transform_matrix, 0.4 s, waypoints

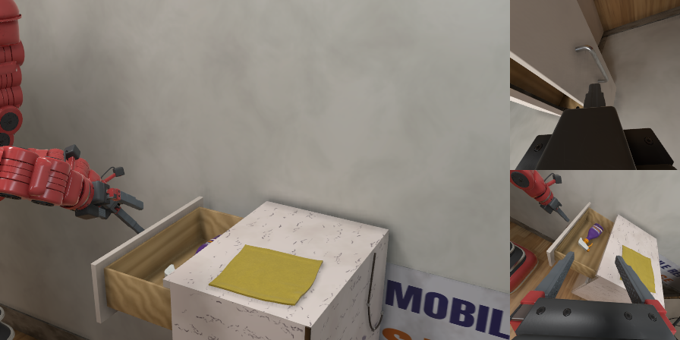R 674 -16 1036, -6 82 -57, 91 28 30, 80. L 485 263 815, 46 45 -77, -88 35 -32, 0. Camera 1497 -916 1590, -45 81 -36, 87 49 1
right matrix: -0.405 0.912 -0.063 0.674 0.502 0.280 0.818 -0.016 0.764 0.300 -0.572 1.036; gripper: 0.080
left matrix: -0.120 -0.881 0.457 0.485 -0.824 0.345 0.450 0.263 -0.554 -0.322 -0.767 0.815; gripper: 0.000

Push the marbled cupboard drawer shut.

right matrix: -0.405 0.912 -0.062 0.674 0.503 0.278 0.818 -0.016 0.764 0.300 -0.571 1.036
left matrix: -0.120 -0.882 0.456 0.519 -0.824 0.345 0.450 0.263 -0.554 -0.322 -0.768 0.812
